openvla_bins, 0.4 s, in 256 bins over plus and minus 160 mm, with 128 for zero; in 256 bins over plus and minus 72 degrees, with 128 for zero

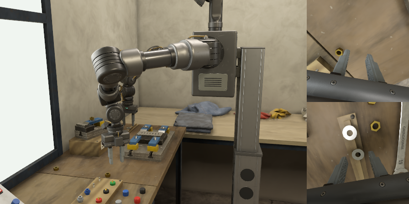R -155 136 1774, 2 98 20, -97 -3 24, 48. L -156 247 1201, 1 98 21, 89 -10 44, 37. Base. Camera 542, -1 -98 -21

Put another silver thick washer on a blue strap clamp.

127 128 129 128 128 128 110 105 144 105 128 116 125 85 128 128 128
